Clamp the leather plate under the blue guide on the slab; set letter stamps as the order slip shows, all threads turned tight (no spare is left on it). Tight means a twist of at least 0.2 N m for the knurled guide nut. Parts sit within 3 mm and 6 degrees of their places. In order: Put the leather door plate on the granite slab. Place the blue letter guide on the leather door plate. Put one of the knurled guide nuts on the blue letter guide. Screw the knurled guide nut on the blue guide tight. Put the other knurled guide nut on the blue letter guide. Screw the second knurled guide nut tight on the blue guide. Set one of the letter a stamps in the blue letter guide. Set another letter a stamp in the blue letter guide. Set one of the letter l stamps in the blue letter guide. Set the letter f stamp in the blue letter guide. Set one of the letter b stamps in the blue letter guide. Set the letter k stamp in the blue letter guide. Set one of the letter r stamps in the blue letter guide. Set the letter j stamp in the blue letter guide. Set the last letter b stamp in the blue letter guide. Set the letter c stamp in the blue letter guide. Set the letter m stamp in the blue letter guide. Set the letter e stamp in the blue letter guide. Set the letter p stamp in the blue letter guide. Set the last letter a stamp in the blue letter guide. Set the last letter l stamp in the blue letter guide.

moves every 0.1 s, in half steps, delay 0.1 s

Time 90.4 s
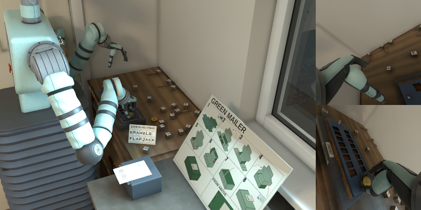C533 R470719564500600500564500577009t504524603i516554604m505538553e443696476 L452692634505600493430498428081t512510603i520411604m505411605e387705618

Rt521531486i502474488
Rt519524491i500481493
Rt516518495i499486496
Rt513514496i500490497
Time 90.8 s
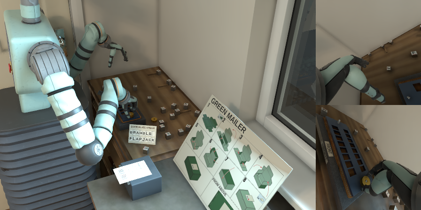C533 R471719563500600499564500576010t509523604i513555605m505538553e444696476 L452692634505600493430498428081t512510603i520411604m505411605e387705618

Rt509510497i501493498
Rt507508498i500494498
Rt506506499i500495499
Rt506505499i500496499
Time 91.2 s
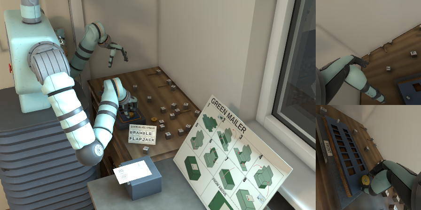C533 R471719563500600499565500576011t510523604i512556605m505538553e444696476 L452692634505600493430498428081t512510603i520411604m505411605e387705618

R498496502500500500500m500500501
hold
hold
Rm500500501
R498498502
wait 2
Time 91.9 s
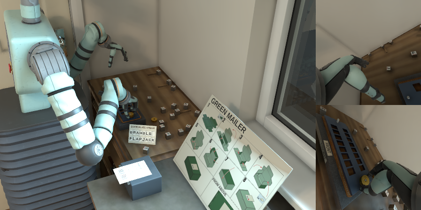C533 R472719563500600499565500576012t511522604i512556605m505537554e444696475 L452692634505600493430498428081t512510603i520411604m505411605e387705618

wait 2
R495496503t502503500i500498500
R493496505t500499500i500501500
R491498505
R493498505t501499500i500502500
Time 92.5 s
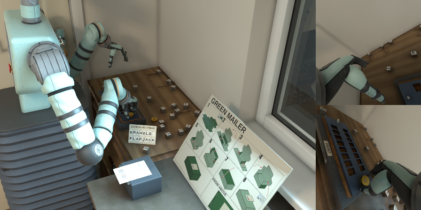C533 R471719563500600499565500576014t511520604i512557605m505537554e444696476 L452692634505600493430498428081t512510603i520411604m505411605e387705618

Rt501498500i500502500
Rt500497500i500503500
Ri500503500
Ri500503500
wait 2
